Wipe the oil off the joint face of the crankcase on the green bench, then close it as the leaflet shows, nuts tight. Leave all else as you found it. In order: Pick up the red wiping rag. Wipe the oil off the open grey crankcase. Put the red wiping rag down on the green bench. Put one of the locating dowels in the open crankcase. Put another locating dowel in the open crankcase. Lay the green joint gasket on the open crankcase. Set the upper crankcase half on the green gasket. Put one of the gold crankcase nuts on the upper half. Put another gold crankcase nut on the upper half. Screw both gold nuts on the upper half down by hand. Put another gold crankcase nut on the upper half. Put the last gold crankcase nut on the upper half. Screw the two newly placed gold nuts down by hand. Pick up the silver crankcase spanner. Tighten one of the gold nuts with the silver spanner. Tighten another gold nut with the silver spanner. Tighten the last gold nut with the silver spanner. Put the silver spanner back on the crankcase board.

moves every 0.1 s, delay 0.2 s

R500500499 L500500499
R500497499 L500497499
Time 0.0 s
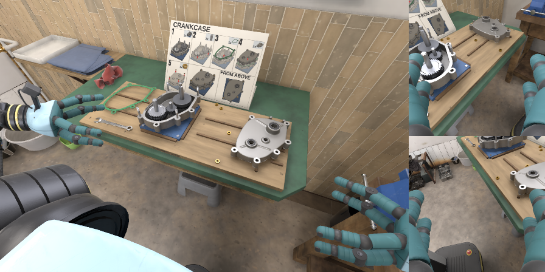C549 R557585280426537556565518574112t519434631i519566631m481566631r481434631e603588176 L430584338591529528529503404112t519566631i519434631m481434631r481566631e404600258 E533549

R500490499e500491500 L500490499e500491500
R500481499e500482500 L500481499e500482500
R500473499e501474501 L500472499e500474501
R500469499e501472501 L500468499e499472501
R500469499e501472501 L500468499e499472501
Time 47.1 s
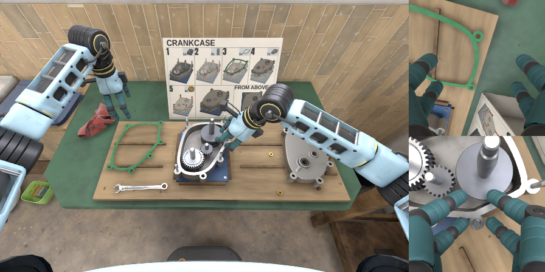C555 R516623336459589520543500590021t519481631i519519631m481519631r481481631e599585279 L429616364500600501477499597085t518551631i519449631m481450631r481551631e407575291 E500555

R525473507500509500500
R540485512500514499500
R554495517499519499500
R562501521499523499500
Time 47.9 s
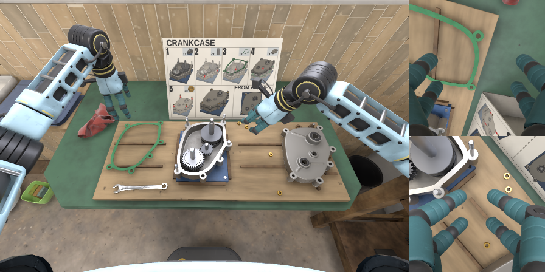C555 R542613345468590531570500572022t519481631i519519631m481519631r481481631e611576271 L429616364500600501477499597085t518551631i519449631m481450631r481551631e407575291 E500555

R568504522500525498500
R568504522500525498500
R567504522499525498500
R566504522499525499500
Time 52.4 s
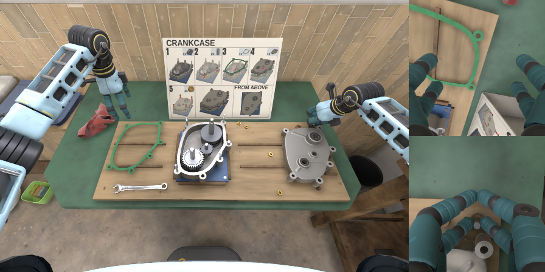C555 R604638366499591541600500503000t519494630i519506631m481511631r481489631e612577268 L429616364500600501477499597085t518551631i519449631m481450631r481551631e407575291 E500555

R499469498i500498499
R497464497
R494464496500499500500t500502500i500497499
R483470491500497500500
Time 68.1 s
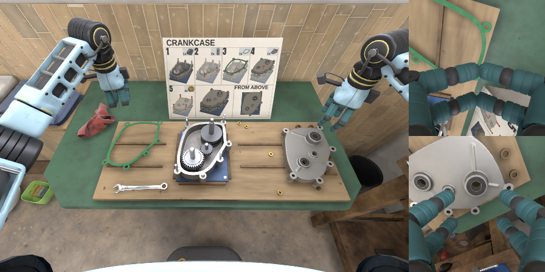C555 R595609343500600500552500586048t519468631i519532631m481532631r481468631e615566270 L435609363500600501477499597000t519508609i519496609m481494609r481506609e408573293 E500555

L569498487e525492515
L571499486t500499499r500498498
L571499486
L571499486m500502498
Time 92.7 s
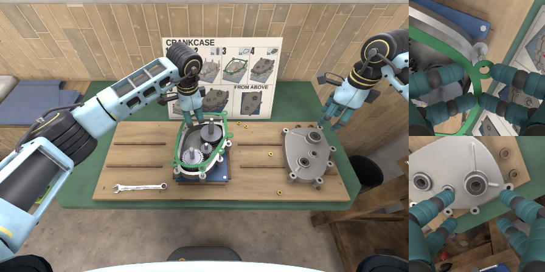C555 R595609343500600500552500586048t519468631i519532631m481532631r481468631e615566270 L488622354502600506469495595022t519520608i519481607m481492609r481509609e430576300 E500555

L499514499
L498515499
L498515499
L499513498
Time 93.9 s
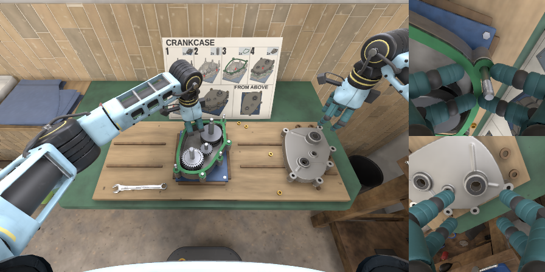C555 R595609343500600500552500586048t519468631i519532631m481532631r481468631e615566270 L488632354502600506469495595022t519520608i519481607m481492608r481509609e431579298 E500555

R499526498 L499498499t500501500i500499500m500499500r500501500
R499535498 Lt500503500i500497500m500497500r500504500
R499534498 Lt500505501i500496501m500494500r500506500
R499526498 Lt500505502i500494503m500485500r500514500
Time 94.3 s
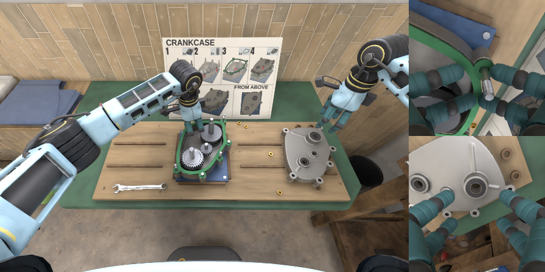C555 R595614343500600500552500586048t519468631i519532631m481532631r481468631e615568269 L488632354502600506469495595023t519520607i519481607m481492609r481509609e431579298 E500555

R499514499 Lt500502501i500496502
Li500499501m500490500
L499498498
Lr500502500
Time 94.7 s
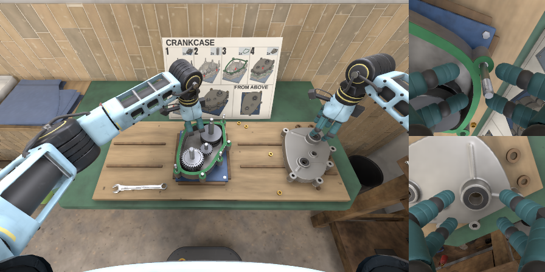C555 R595623343500600500552500586048t519468631i519532631m481532631r481468631e615570269 L488632354502600506469495595033t519525609i519475609m481479609r481521609e430579298 E500555

hold
L499498499
L499493499
L499486499
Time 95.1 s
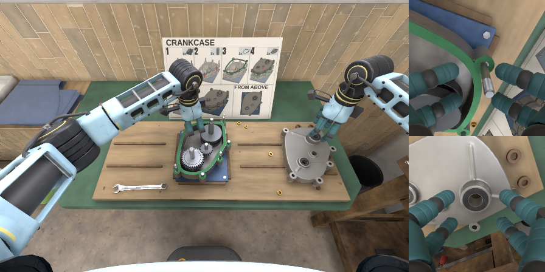C555 R595623343500600500552500586048t519468631i519532631m481532631r481468631e615570269 L488631353502600506469495595032t519524609i519476609m481476609r481524609e430579298 E500555

L499476499
L499468499t500495500i500505500m500505500r500495500
L498464499
L497463498500502501500t500495500i500505500r500495500
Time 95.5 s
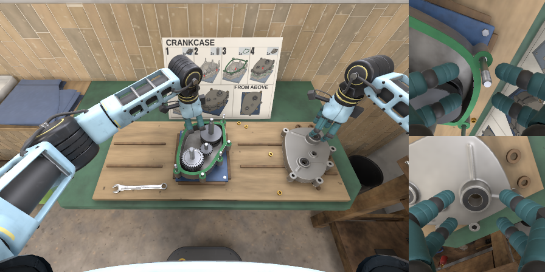C555 R595623343500600500552500586048t519468631i519532631m481532631r481468631e615570269 L488626354502600506469495595032t519524609i519476609m481476609r481524609e430577299 E500555

L493469495499506502500t500499499i500502499m500502499r500498499
L488477492499513503500t500497499i500505498m500504498r500495498
L482486488498520504500t500499500i500501500m500501500r500499500
L476490485498527506500t500498500i500503499m500503499r500497499
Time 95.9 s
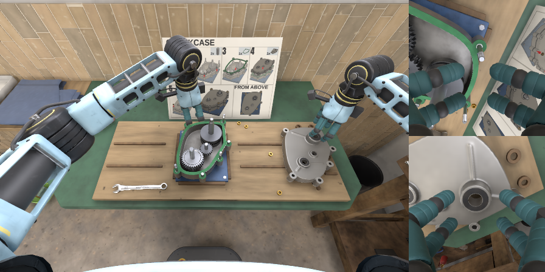C555 R595623343500600500552500586048t519468631i519532631m481532631r481468631e615570269 L487614353501600506473495596022t519519608i519481609m481481608r481519609e428572301 E500555

L473492482499531507500t500500501i500499501m500499501r500501501e476490497
L471493481499532508500e473488496
L471493481500533508500e471485495
L471494481500533508500e470482494
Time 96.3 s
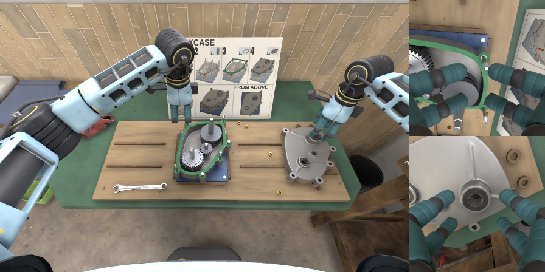C555 R595623343500600500552500586048t519468631i519532631m481532631r481468631e615570269 L480611348496600505504495600018t519518609i519483608m481483608r481517608e420569299 E500555

L471493481501533507500e469483491
L470494480501533507500
L470493480502533507500
L470494480503533507500
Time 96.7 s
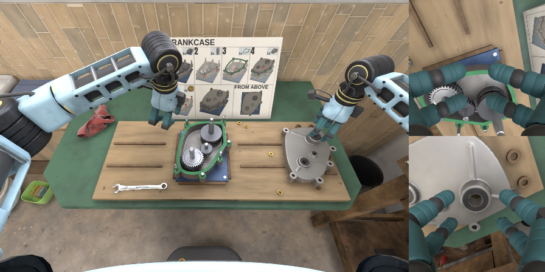C555 R595623343500600500552500586048t519468631i519532631m481532631r481468631e615570269 L470609342490599509542496591019t519518609i519482609m481482609r481518609e409564297 E500555

L471493480504532506500
L471494481505532506500
L470494480505533505500
L470494480505533505500
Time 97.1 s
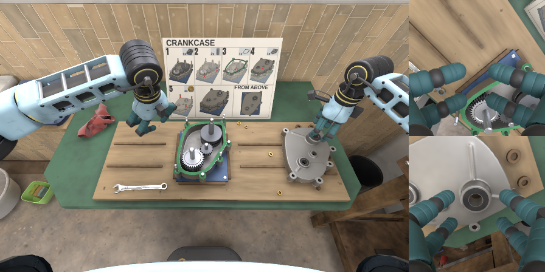C555 R595623343500600500552500586048t519468631i519532631m481532631r481468631e615570269 L460607336488597518573497568019t519518609i519482609m481482609r481518609e398562290 E500555

L470493480505533504500
L470493481506532504500
L470493481507532503500
L470494481507532502500
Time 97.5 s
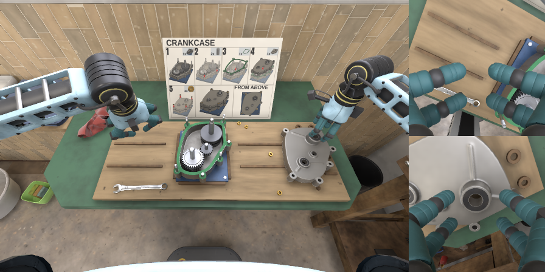C555 R595623343500600500552500586048t519468631i519532631m481532631r481468631e615570269 L450604330492595529594498534019t519518609i519482609m481482609r481518609e385559277 E500555

L470494480507533501500
L470493480507533500500
L470493481507533500500
L470494481507532499500
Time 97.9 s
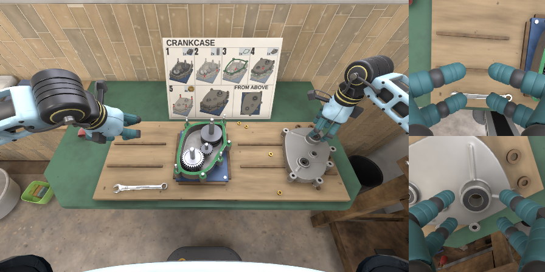C555 R595623343500600500552500586048t519468631i519532631m481532631r481468631e615570269 L439602323505592540600499491019t519518609i519482609m481482609r481518609e374554257 E500555

L471494482506532498500
L473494483506530498500
L479494487505524498500
L485496491504516498500
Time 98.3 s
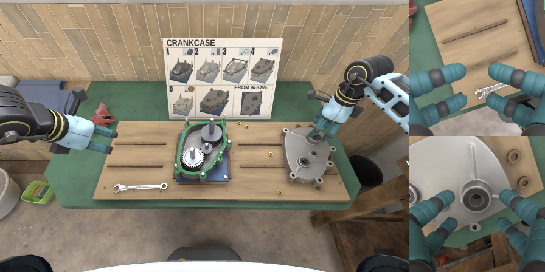C555 R595623343500600500552500586048t519468631i519532631m481532631r481468631e615570270 L431600318520589542591499458019t519518609i519482609m481482609r481518609e371546234 E500555

R500500499 L492498495502509499500
hold
L499500499
hold
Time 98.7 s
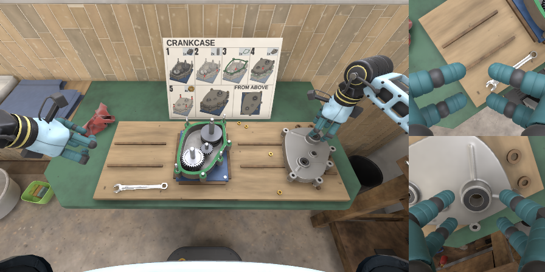C555 R595623343500600500552500586048t519468631i519532631m481532631r481468631e615570270 L426599315529586541581500442019t519518609i519482609m481482609r481518609e372544226 E500555

hold
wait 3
L501500499
hold
hold
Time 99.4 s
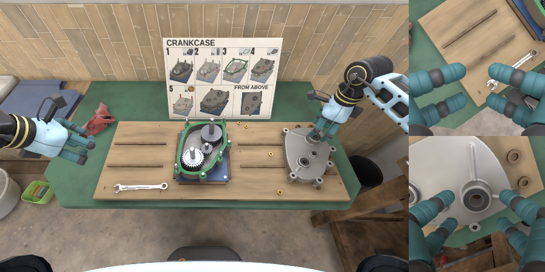C555 R595623343500600500552500586048t519468631i519532631m481532631r481468631e615570270 L426599315529587541581500442019t519518609i519482609m481482609r481518609e372544226 E500555

hold
R500505498
R500511498
R501518498
R501520498
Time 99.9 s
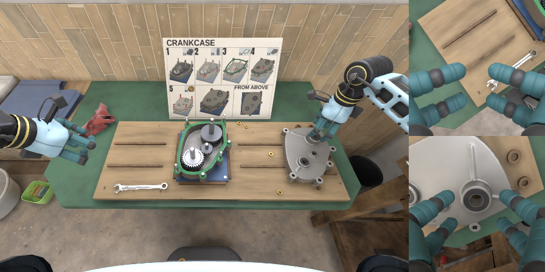C555 R595624343500600500552500586048t519468631i519532631m481532631r481468631e615570269 L426599315529587541581500442019t519518609i519482609m481482609r481518609e372544227 E500555

R501520498
R500516498
R500510499
hold
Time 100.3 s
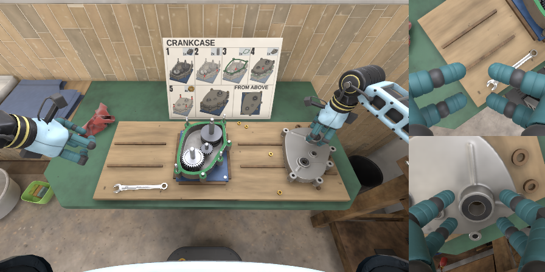C555 R595631343500600499552500586048t519468631i519532631m481532631r481468631e614572269 L426599315529587541581500442019t519518609i519482609m481482609r481518609e372544226 E500555

hold
Rt500505500i500495500m500495500r500505500
hold
Ri500495500m500495500
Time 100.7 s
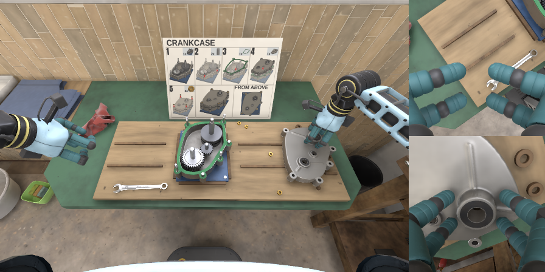C555 R595633343500600500552500586047t519469631i519532631m481532631r481468631e614573269 L426599315529587541581500442019t519518609i519482609m481482609r481518609e372544226 E500555

Rt500504500i500495500m500495500r500505500
Rt500504500i500495500m500495500r500505500
Rt500504500i500495500m500495500r500505500
Rt500504500i500495500m500495500r500505500
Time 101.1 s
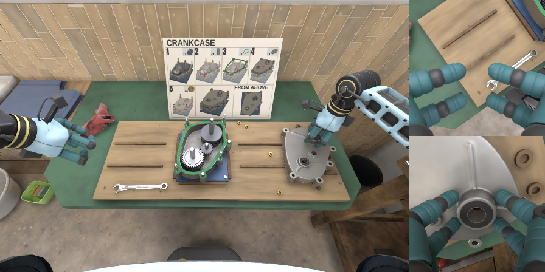C555 R595633343500600500552500586035t519475631i519526631m481526631r481474631e614573269 L426599315529587541581500442019t519518609i519482609m481482609r481518609e372544227 E500555

Rt500504500i500495500m500495500r500501500
Rt500504500i500495500m500495500r500499500
Rt500504501i500499500m500500499
Rt500505498i500491497m500491497r500510497
Rt500515493i500476489m500475489r500527489
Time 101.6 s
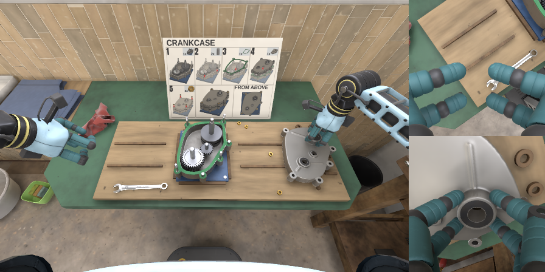C555 R595633343500600500552500586025t519479631i519521631m481521632r481475631e614573269 L426599315529587541581500442019t519518609i519482609m481482609r481518609e372544226 E500555

Rt500519491i500470485m500468485r500533485
Rt500519492i500470485m500468484
R499497498t500520491i500468483m500465481r500533483
R499493498t499523489i500465480m500463478r500536480
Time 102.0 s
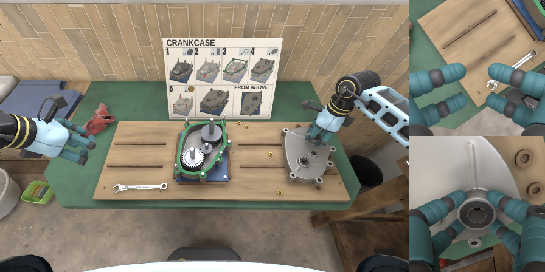C555 R595633343500600500552500586020t519482630i519518630m481519630r481480630e614573269 L426599315529587541581500442019t519518609i519482609m481482609r481518609e372544226 E500555

R499487499t499524488i500464478m500462477r500538478
R500479499
R500473499
R500470499
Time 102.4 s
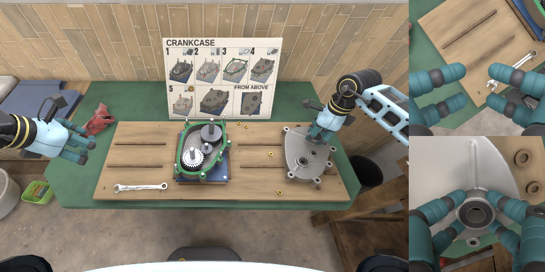C555 R595630343501600500552500586019t520482630i519517630m481517630r481480630e614572269 L426599315529587541581500442019t519518609i519482609m481482609r481518609e372544226 E500555

R499473499
R499482498
hold
hold
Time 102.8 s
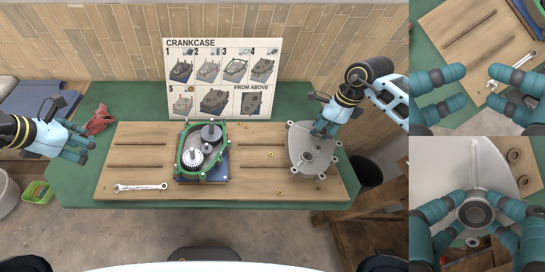C555 R595622343501600501552499586019t520482630i519517630m481517630r481480630e615569269 L426599315529587541581500442019t519518609i519482609m481482609r481518609e372544226 E500555

R500497499
hold
R500496499499500501500
R499490498
R499482498
R500467499
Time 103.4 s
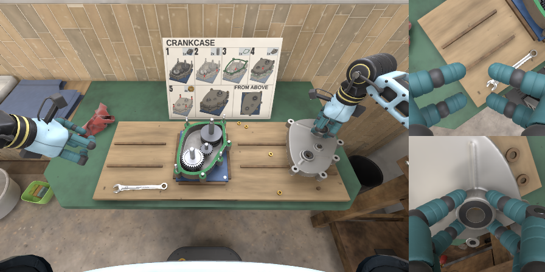C555 R595621343501600500552500586019t520482630i519517630m481517630r481480630e615569269 L426599315529587541581500442019t519518609i519482609m481482609r481518609e372544226 E500555

R499455499
R494446499
R486444499499500501500
R471451499
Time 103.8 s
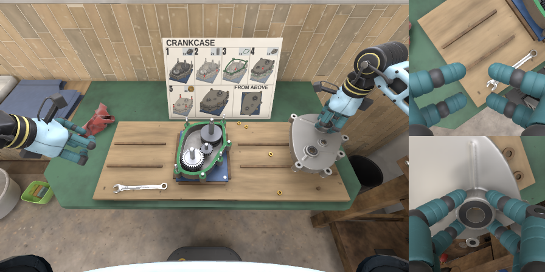C555 R595611343500600500552499586018t520482630i519516630m481517630r481480630e616566270 L426599315529587541581500442019t519518609i519482609m481482609r481518609e372544226 E500555

R457462500498500501500i501465479m501464478r501538478e489487521
R447477500498499501500e486487524
R443487500e485486524
R441494499498499501500e482491524
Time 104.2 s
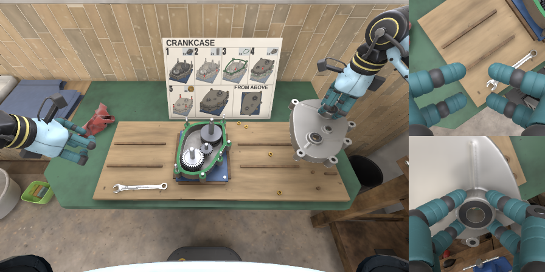C555 R585596343500600500552500586018t520482630i519516630m481517630r481480630e613561276 L426599315529587541581500442019t519518609i519482609m481482609r481518609e372544226 E500555

R441497499e480490525 L500499498
R441498499498499502500e477491526
R442498500e475489526
R442497500498499502500i501465480m501464478r501538478e472490526
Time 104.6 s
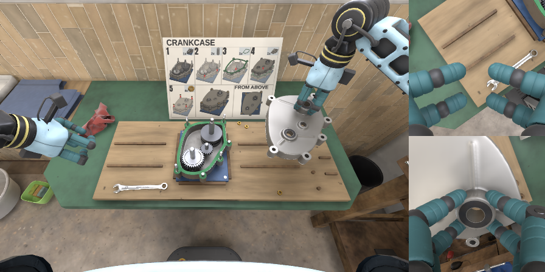C555 R565594343500600499551501586018t520482630i519516630m481517630r481480630e607558284 L426599315529587541581500442019t519518609i519482609m481482609r481518609e372544226 E500555

R441497500i501465480m501464478r501538478e468494526
R441497499498499501500i501465479m501464478r501538477
R441497499i501465479m501464478r501538477e461495525
R442497499i501466479m501464478r501538477e462490522
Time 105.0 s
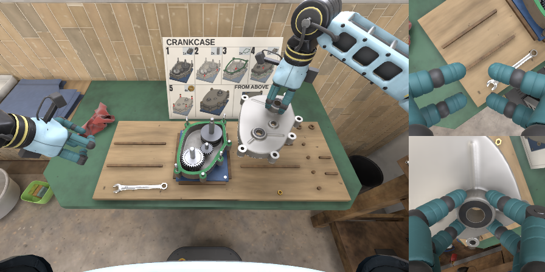C555 R545594344499600497550503587018t520482630i519516630m481517630r481480630e596555293 L426599315529587541581500442019t519518609i519482609m481482609r481518609e372544226 E500555

R442497500499499502500i501466479m501464478r501538477
R442497499i501466479m501464478r501538477
R444497500498499502500i502466479m501464478r501538477
R450497499i502466479m502464478r502538477
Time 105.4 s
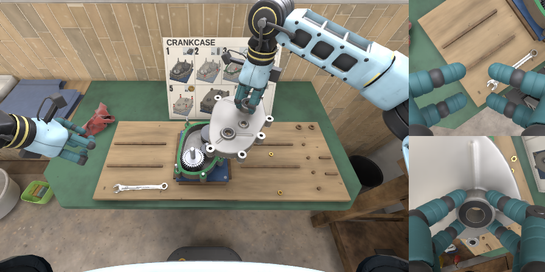C555 R525594344499600496549504587018t520482630i519516630m481517630r481480630e583553301 L426599315529587541581500442019t519518609i519482609m481482609r481518609e373544226 E500555

R458500499i502466479m502464478r502538477
R473509498i502466480m502464478r502538477
R486518498i502466480m502464478r502538477
R496522499i502466480m502464478r502538477
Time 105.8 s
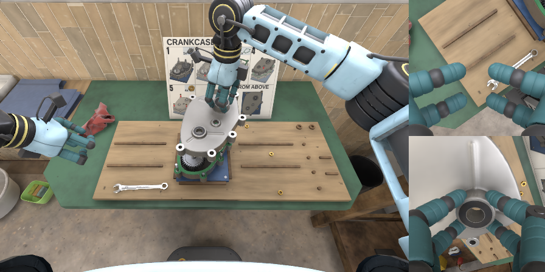C555 R508594344499600494549505587018t520482630i519516630m481517630r481480630e570552304 L426599315529587541581500442019t519518609i519482609m481482609r481518609e373544226 E500555

R501520499i502466480m502464478r502538477
R501512499i502466480m502464478r502538477
Ri502466480m502464478r502538477
Ri502466480m502464478r502538477
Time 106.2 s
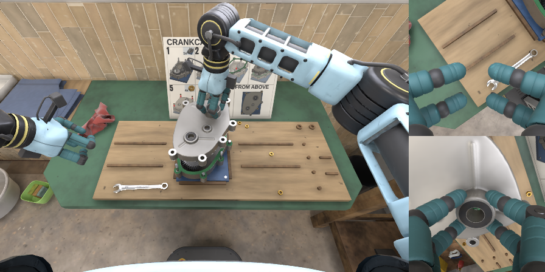C555 R506602345498600495549505587018t520482630i519516630m481517630r481480630e569555304 L426599315529587541581500442019t519518609i519482609m481482609r481518609e373544226 E500555

Ri502466480m502464478r502538477
Ri502466480m502464478r502538477
Rt498525487i502466480m502464478r502538477
Ri502466480m502464478r502538477
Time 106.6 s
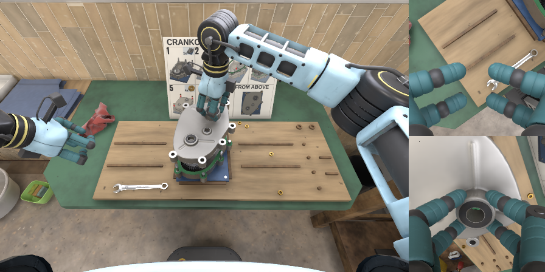C555 R506603345498600495549505587018t520482630i519516630m481517630r481480630e569556304 L426599315529587541581500442019t519518609i519482609m481482609r481518609e373544226 E500555

R503497498i502466480m502464478r502538477
Rt498524488i502466480m502464478r502538477
R503497498i502466480m502464478r502538477
Ri502466480m502464478r502538477
Ri502466480m502464478r502538477
Ri502466480m502464478r502538477
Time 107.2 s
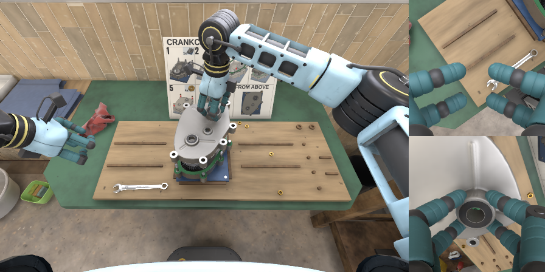C555 R506602345498600495549505587018t519482630i519516630m481517630r481480630e570556304 L426599315529587541581500442019t519518609i519482609m481482609r481518609e373544226 E500555

Ri502466480m502464478r502538477
R501499498499499501500i502466480m502464478r502538477
R500502497i502466480m502464478r502538477
R500505497i503466480m502464478r502538477
R500507497i503466480m503464478r502538477
R501508498499499500500i503466480m503464478r502538477
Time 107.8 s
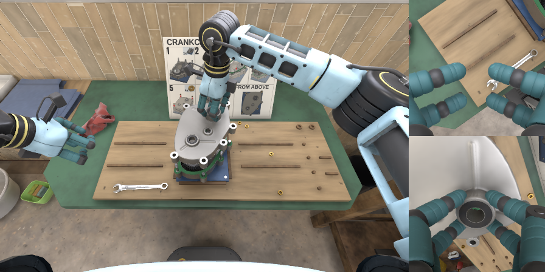C555 R506604344498600495548506588019t519482630i519516630m481517630r481480630e570556304 L426599315529587541581500442019t519518609i519482609m481482609r481518609e373544226 E500555

R501509498i503466480m503464478r503538476
R501509498i503466480m503464478r503538476
R501509498499500501500i503466480m503464478r503538476
R501509498i503466480m503464478r503538476
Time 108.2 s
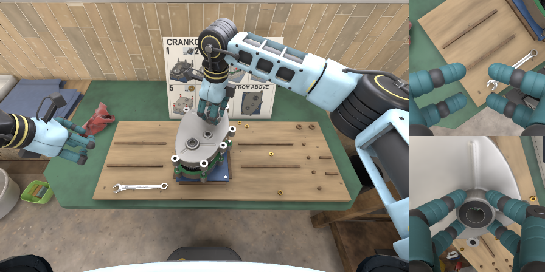C555 R506607344499600494547506588019t519482630i519516630m481517630r481480630e570558304 L426599315529587541581500442019t519518609i519482609m481482609r481518609e373544226 E500555

R501511499i503466480m503464478r503538476
R501512499i503466480m503464478r503538476
R501513498i503466480m503464478r503538476
R501512498i503466480m503464478r503538476
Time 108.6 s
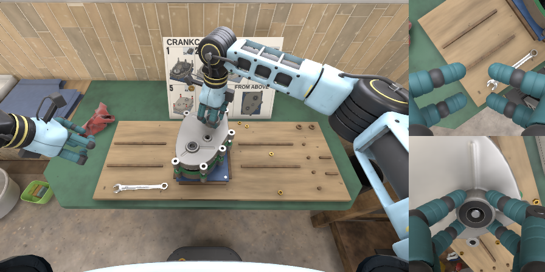C555 R506612344499600494547506588018t519482630i519516630m481517630r481480630e570560303 L426599315529587541581500442019t519518609i519482609m481482609r481518609e373544226 E500555

R502510498i503466480m503464478r503538476
R502508499i503466480m503464478r503538476
R502506499i503466480m503464478r503538476
R501504499i503466480m503464478r503538476
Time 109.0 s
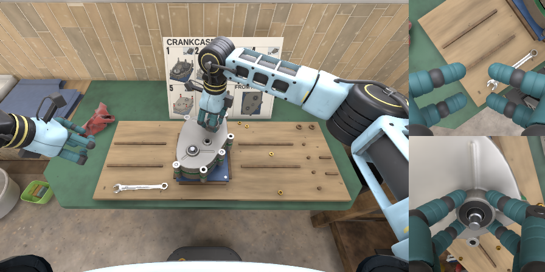C555 R506617344498600494547506588018t519482630i519516630m481517630r481480630e570562303 L426599315529587541581500442019t519518609i519482609m481482609r481518609e373544226 E500555

Ri503466480m503464478r503538476
Rt498525487i503466480m503464478r503538476
Ri503466480m503464478r503538476
Ri503466480m503464478r503538476
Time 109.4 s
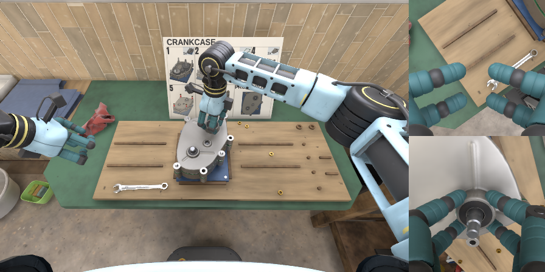C555 R506618344498600494547506588018t519482630i519516630m481517630r481480630e570563303 L426599315529587541581500442019t519518609i519482609m481482609r481518609e373544226 E500555

Ri503466480m503464478r503538476
R501499498500500500500t499514494i502480491m502478490r502523490
R501500498t500501499i500498499m500498499r500502499
Rt500498500i500502500m500502500r500498500
Rt500496500i500504500m500504500r500497500
Rt499492501i500510501m500507501r500492501
